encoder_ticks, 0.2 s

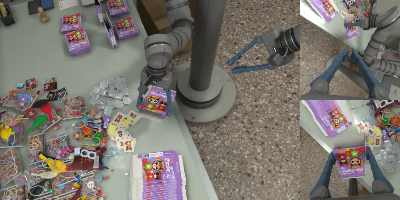R joints 36 -15 17 100 95 144 118, 600 -287 145, 29 -12 -95, -33 -94 2, 101. L joints 67 16 -42 80 131 -118 46, 567 -23 326, -16 -66 -73, -72 -43 55, 10. Camera 1079 -239 1013, -51 -6 -86, 2 100 -8
2454,1881,2240,3189,3132,3692,3386,101,2808,2233,1570,2956,3543,708,2569,10

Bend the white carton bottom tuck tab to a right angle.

2412,1893,2172,3252,3169,3712,3304,88,2808,2233,1570,2957,3542,708,2569,10
